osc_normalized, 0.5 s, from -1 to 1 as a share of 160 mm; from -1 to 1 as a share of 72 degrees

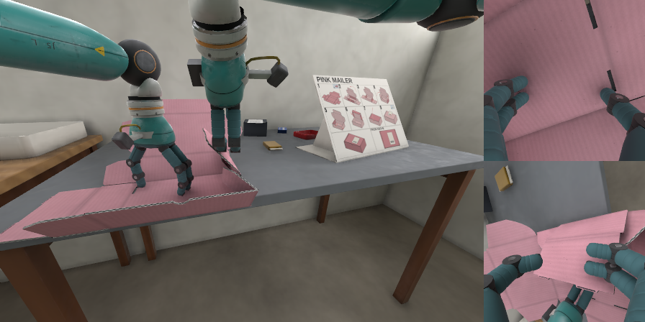R 513 -96 137, 56 -17 -81, -78 22 -59, 47, tips 0 -33 130, 12 32 130, -12 30 130. L 569 50 19, 0 -1 -100, 49 87 -1, 91, tips 0 54 146, 12 -53 147, -12 -54 147. Base. Camera 188 -26 204, 90 -26 -36, -28 -96 0

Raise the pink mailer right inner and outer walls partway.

[-0.017, -0.477, 0.023, 0.000, 0.000, 0.000, 0.23, 0.000, 0.000, 0.000, 0.000, 0.000, 0.000, 0.000, 0.016, 0.004, 0.000, 0.000, 0.000, 0.000, 0.000, 0.000, -0.20, 0.000, 0.000, 0.000, 0.000, 0.000, 0.000, 0.000, 0.008, 0.002, 0.000, 0.000, 0.000]
